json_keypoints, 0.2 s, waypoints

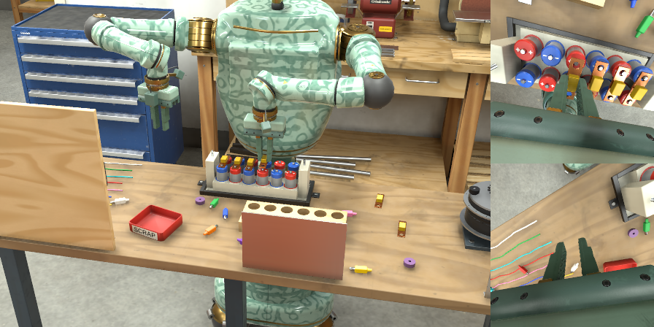R 348 -291 176, 0 0 -100, 25 97 0, 21. L 365 19 114, 0 0 -100, -1 -100 0, 15. Base. Camera 1828 294 917, -85 -19 -49, -21 98 -1
{"right": {"points": [348.5, -291.2, 296.4, 342.7, -311.2, 176.5, 353.1, -271.5, 176.4]}, "left": {"points": [364.9, 19.4, 233.9, 364.5, 1.8, 113.9, 364.8, 36.8, 113.9]}, "base": [0.0, 0.0, 0.000]}

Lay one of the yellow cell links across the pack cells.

{"right": {"points": [348.5, -291.1, 296.6, 342.7, -311.1, 176.6, 353.1, -271.4, 176.5]}, "left": {"points": [365.2, 19.3, 221.4, 365.0, 9.0, 101.5, 365.1, 29.2, 101.4]}, "base": [0.4, 0.1, 0.000]}
